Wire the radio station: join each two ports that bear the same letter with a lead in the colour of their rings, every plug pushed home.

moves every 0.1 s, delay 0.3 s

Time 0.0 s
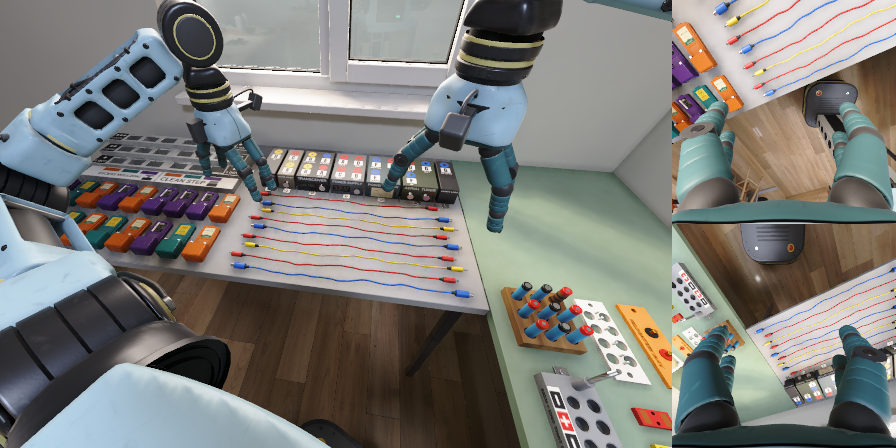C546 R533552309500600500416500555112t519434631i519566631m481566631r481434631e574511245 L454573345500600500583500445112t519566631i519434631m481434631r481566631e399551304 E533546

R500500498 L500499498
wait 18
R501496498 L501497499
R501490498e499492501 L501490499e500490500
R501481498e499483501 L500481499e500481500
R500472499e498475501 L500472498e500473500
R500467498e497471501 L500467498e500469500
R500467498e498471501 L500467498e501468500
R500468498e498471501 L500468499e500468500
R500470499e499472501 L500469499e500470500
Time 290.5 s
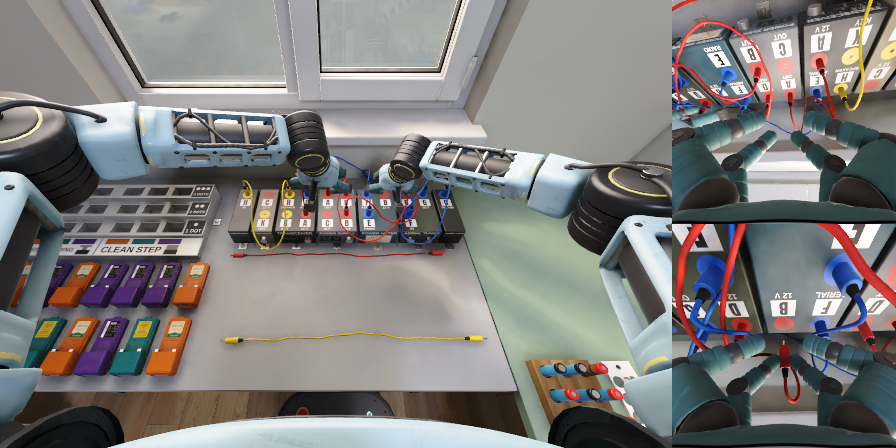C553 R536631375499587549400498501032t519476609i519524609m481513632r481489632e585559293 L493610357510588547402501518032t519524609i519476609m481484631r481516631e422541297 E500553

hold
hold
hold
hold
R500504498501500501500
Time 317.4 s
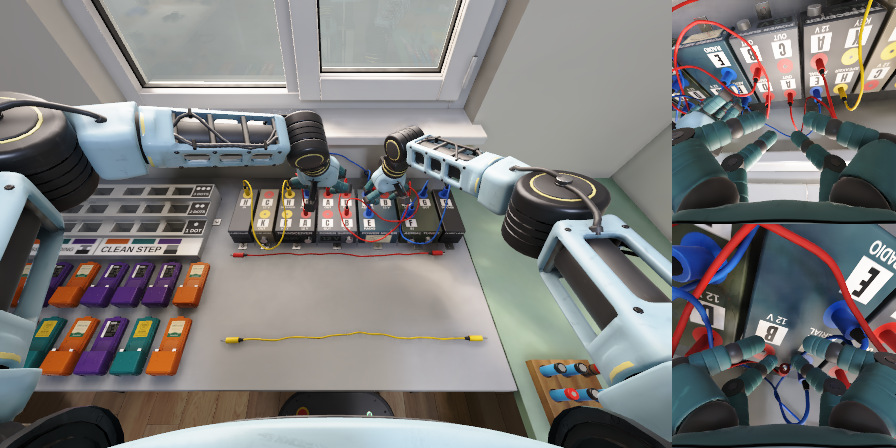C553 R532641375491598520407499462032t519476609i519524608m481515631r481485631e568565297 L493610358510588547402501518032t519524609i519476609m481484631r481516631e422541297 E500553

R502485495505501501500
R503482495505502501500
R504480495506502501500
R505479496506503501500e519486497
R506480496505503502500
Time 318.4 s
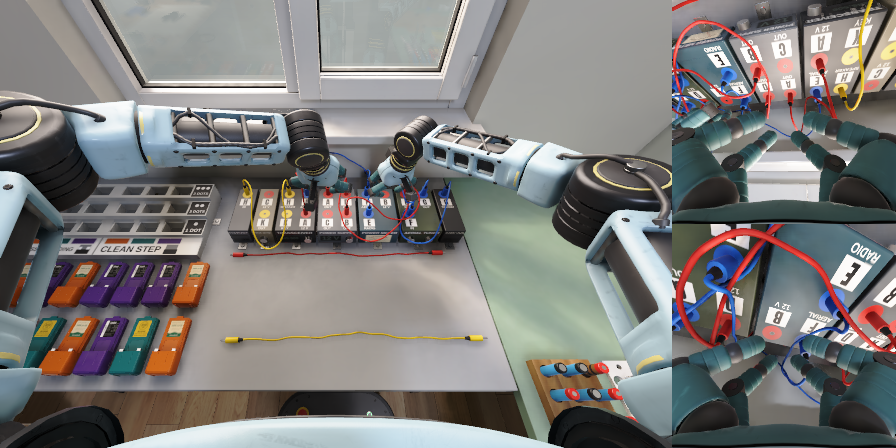C553 R534630373489595531406500467032t519476609i519524609m481515631r481485631e581558295 L493609357510588547402501518032t519524609i519476609m481484631r481516631e422541297 E500553

R501496498
hold
hold
hold
hold
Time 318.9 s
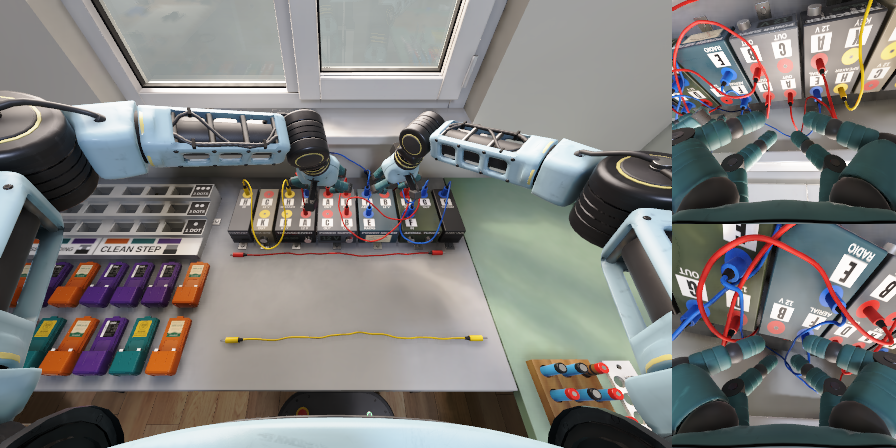C553 R535626373489594533405500468032t519476609i519524609m481515631r481485631e584556294 L493609357510588547402501518032t519524609i519476609m481484631r481516631e422541297 E500553

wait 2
R502497497
R505496496
R511493494499501500500
R517491491497501500500
R523491489496502499500
R525491487495503498500
R527493487494504498500
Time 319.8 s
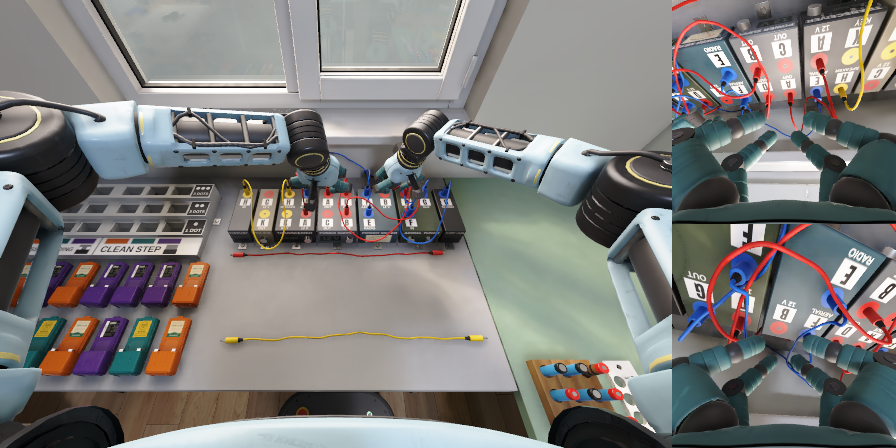C553 R537625372489594532405500469032t519476609i519524609m481515631r481485631e586555293 L493609357510588547402501518032t519524609i519476609m481484631r481516631e422541297 E500553

R528496486494504498500
R528498486494504498500e513495492
R528500487494503498500e511495493
R524501488495503499500
R520502490496502499500
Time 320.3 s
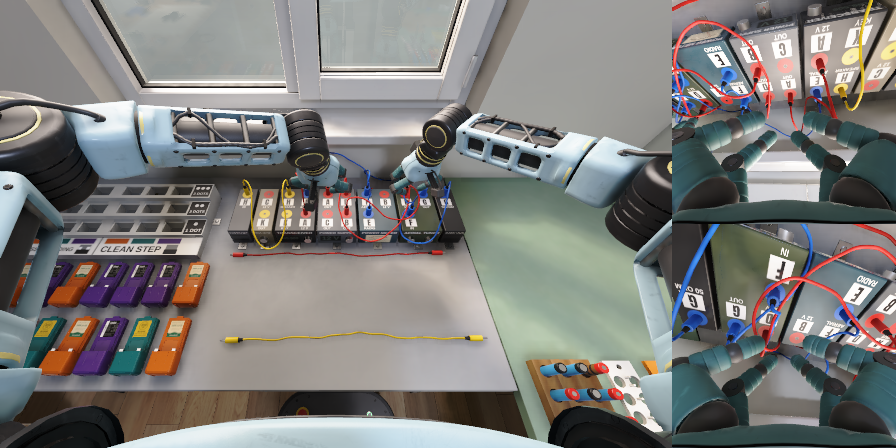C553 R548622367492596526404500473032t519476609i519524609m481515631r481485631e592553290 L493609357510588547402501518032t519524609i519476609m481484631r481516631e422541297 E500553

R514502492
R509501495
R505501496
hold
hold
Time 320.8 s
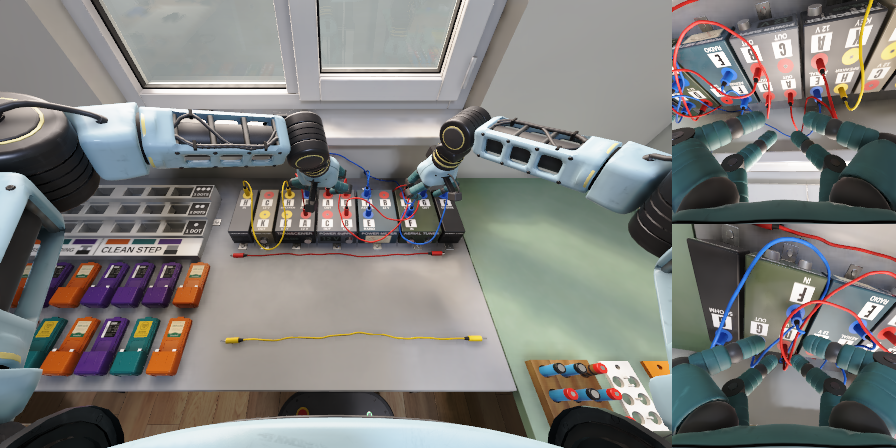C553 R556624363494598521403500476032t519476609i519524609m481515631r481485631e597553287 L493610357510588547402501518032t519524609i519476609m481484631r481516631e422541297 E500553

hold
R500499499
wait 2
R499501499
R499503499
R499507500
R499510501
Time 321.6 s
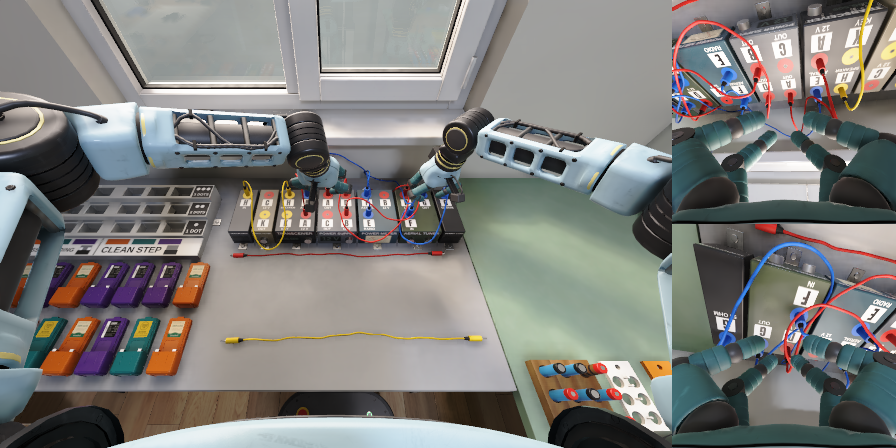C553 R558624363495598520403500476032t519476609i519524609m481515631r481485631e598553286 L493610357510588547402501518032t519524609i519476609m481484631r481516631e422541297 E500553

R499514502
R499515502
R499515502
R499512502
R499509501
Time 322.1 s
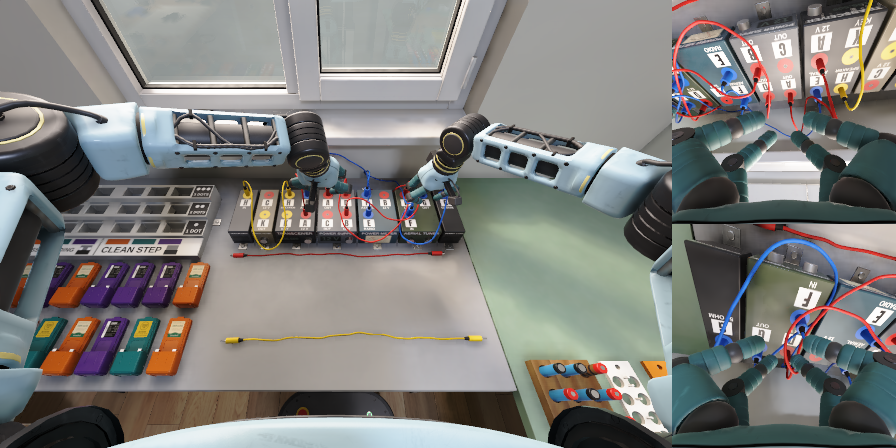C553 R557628363495598520403500476032t519476609i519524609m481515631r481485631e597554287 L493610358510588547402501518032t519524609i519476609m481484631r481516631e422541297 E500553

R499506500
hold
hold
hold
hold
